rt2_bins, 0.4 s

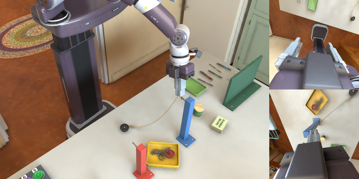R 635 -59 264, 25 -16 -95, -97 -1 -26, 3. L 342 191 429, 0 0 -100, 0 -100 0, 94. Camera 1039 -715 1034, -50 50 -71, 72 69 -1

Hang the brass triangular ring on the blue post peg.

0 137 125 127 128 128 128 255 128 128 128 128 128 128 0
